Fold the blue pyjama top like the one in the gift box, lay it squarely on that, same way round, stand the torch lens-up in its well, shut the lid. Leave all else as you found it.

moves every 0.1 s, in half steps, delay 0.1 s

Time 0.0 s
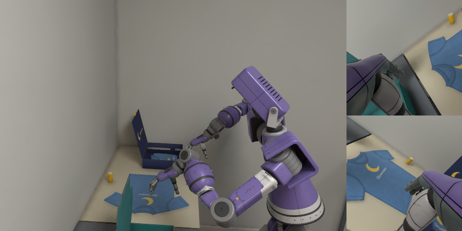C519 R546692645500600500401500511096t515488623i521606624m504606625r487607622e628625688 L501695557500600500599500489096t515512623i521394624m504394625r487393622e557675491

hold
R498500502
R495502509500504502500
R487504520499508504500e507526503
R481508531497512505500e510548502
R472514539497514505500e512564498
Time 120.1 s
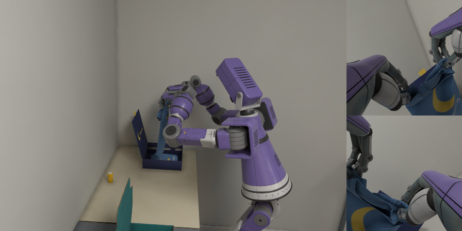C519 R501632722460591500409460502000t517542622i521557625m504557625r487553621e590655718 L498632691474589537582541459000t516457622i521442625m504443624r488446622e510643602

B532465509
B529468509
L500500500 B526472508
B523475507
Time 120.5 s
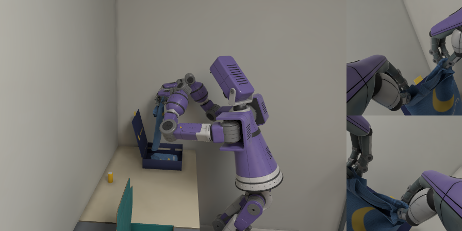C519 R493632739460591499409460500000t517542622i521557625m504557625r487553621e581655740 L491632708473589536583540462000t516457622i521442625m504443624r488446622e505643621

B520478506
B516483505
B512487503
B508492502
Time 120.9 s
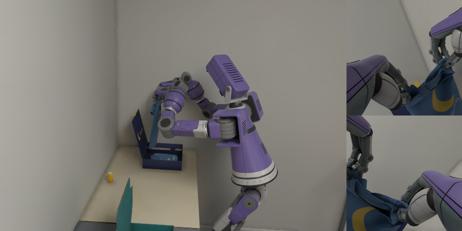C519 R489632748460591498409460498000t517542622i521557625m504557625r487553621e577655750 L487632717473589536584540463000t516457622i521442625m504443624r488446622e503643630

hold
hold
hold
hold
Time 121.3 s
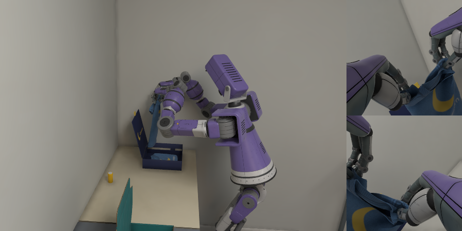C519 R488632748460591498409460498000t517542622i521557625m504557625r487553621e577655751 L486632717473589536584541463000t516457622i521442625m504443624r488446622e502643631

hold
hold
hold
hold
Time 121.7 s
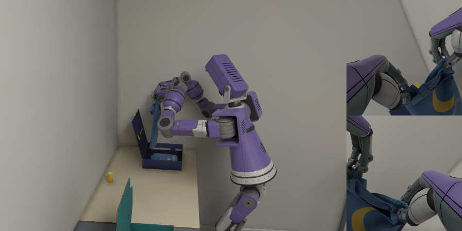C519 R488632748460591498409460498000t517542622i521557625m504557625r487553621e577655751 L486632717473589536584541463000t516457622i521442625m504443624r488446622e502643631

hold
hold
hold
hold
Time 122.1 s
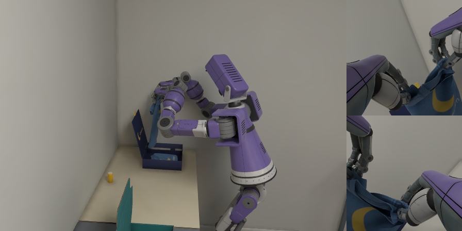C519 R488632748460591498409460498000t517542622i521557625m504557625r487553621e577655751 L486632717473589536584541463000t516457622i521442625m504443624r488446622e502643631

hold
hold
hold
hold
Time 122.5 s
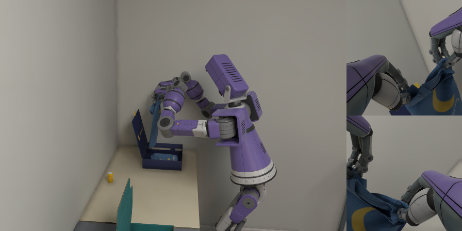C519 R488632748460591498409460498000t517542622i521557625m504557625r487553621e577655751 L486632717473589536584541463000t516457622i521442625m504443624r488446622e502643631

hold
hold
hold
hold
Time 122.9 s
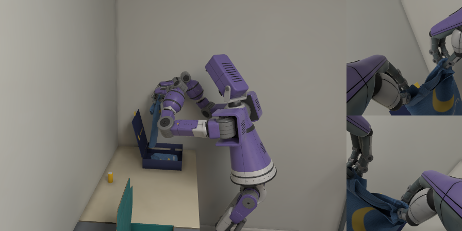C519 R488632748460591498409460498000t517542622i521557625m504557625r487553621e577655751 L486632717473589536584541463000t516457622i521442625m504443624r488446622e502643631

hold
hold
hold
hold
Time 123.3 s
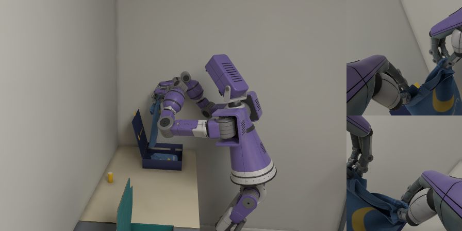C519 R488632748460591498409460498000t517542622i521557625m504557625r487553621e577655751 L486632717473589536584541463000t516457622i521442625m504443624r488446622e502643631

hold
R500504500 L502504500
R500510500500498500500 L504508499500498500500e497494492
R502516500500496500500 L504514499500496500500e495490491
R502518498500496500500 L504514497500496500500e497492490
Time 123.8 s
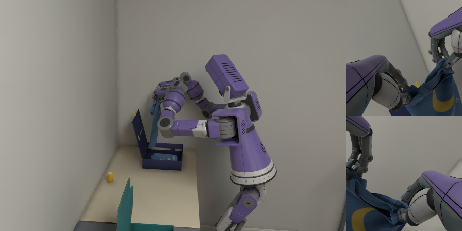C519 R488634748460591498409460497000t517542622i521557625m504557625r487553621e577656751 L487633717472589536584541464000t516457622i521442625m504443624r488446622e502642630

R502522498500496500500 L506520497500496500500e499504496
R502524498500494500500 L508520497500494500500e502508500
R502530498500494500500 L508526499500494500500e502512502
R502526498500494502500 L510522498500494500500
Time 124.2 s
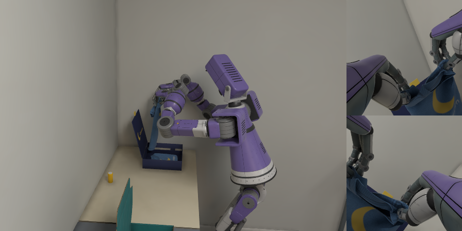C519 R488638747460592497409460494000t517542622i521557625m504557625r487553621e579660751 L488638716471589535585541467000t516457622i521442625m504443624r488446622e502643629

R502528498500494500500 L510524498500494500500
R502528498500494500500 L508524497500494500500
R500528498500494500500 L508524499500494500500
R500526498500494500500 L508522499500494500500
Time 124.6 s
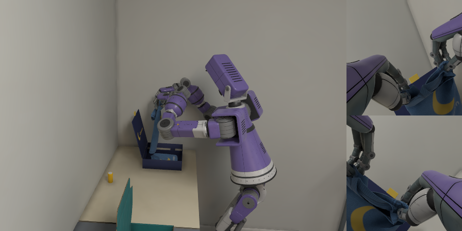C519 R489644747460591495409459490000t517542622i521557625m504557625r487553621e582663750 L489642716469589534586541471000t516457622i521443625m504443624r488446622e502646630

R502524500500494500500 L508520499498496500500
R502522500 L506518497498496500500
R502518498500496500500 L504516497500496500500
R500512498 L504512499
